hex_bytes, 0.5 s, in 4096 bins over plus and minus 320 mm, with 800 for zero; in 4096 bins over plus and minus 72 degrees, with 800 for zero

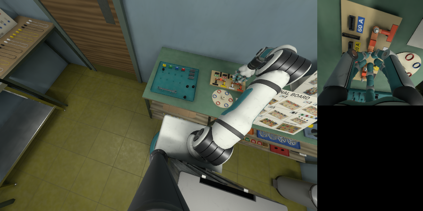R 647 740 519, 0 100 0, -84 0 -54, 20, tips 0 -18 146, 17 -6 147, 11 15 147, -10 15 147, -17 -5 147. Base. Camera 818, 0 93 36, 100 0 0

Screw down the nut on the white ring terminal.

8028048A180A7FC7CFDEC800800800800800800800800800800800800800800800800800800
